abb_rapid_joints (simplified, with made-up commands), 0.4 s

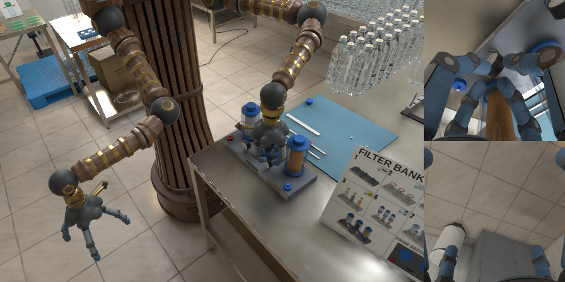R joints -17 59 88 90 -58 -91 -62, 625 -554 -7, 0 0 -100, 99 -17 0, 195, tips 0 -110 179, 109 0 179, 0 109 179, -109 0 179. L joints 33 88 -103 92 88 -78 70, 720 124 121, -1 0 -100, -98 -17 1, 42, tips 0 30 178, 20 0 175, -1 -32 178, -19 0 175. Torso joints 423. Base. Camera 1322 -325 924, -68 26 -69, 43 90 -8
T_ROB_R: MoveAbsJ [-16.6,58.6,88.1,89.9,-58.1,-91.5,-62.4], v10, fine, tool0;
T_ROB_R: g_MoveTo 195.4;
T_ROB_R: Set_thumb [0.0,-109.6,178.9];
T_ROB_R: Set_index [109.4,0.0,179.0];
T_ROB_R: Set_middle [0.0,109.4,179.0];
T_ROB_R: Set_ring [-109.4,0.0,179.0];
T_ROB_L: MoveAbsJ [32.9,88.2,-102.6,92.1,87.9,-77.8,69.6], v10, fine, tool0;
T_ROB_L: g_MoveTo 41.8;
T_ROB_L: Set_thumb [0.0,29.8,178.2];
T_ROB_L: Set_index [19.8,-0.1,175.2];
T_ROB_L: Set_middle [-0.6,-31.5,178.4];
T_ROB_L: Set_ring [-18.8,0.1,175.1];
Set_torso [423.0];
Set_base [0.0,0.0,0.0];

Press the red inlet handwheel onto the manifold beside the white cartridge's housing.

T_ROB_R: MoveAbsJ [-16.6,58.3,88.1,89.7,-57.8,-91.3,-62.2], v10, fine, tool0;
T_ROB_L: MoveAbsJ [35.0,93.7,-97.6,94.6,93.3,-82.5,69.1], v300, fine, tool0;
T_ROB_L: g_MoveTo 51.5;
T_ROB_L: Set_thumb [0.0,35.4,178.8];
T_ROB_L: Set_index [34.9,-0.1,178.4];
T_ROB_L: Set_middle [-0.6,-35.6,178.4];
T_ROB_L: Set_ring [-34.5,0.1,177.7];
Set_torso [425.9];
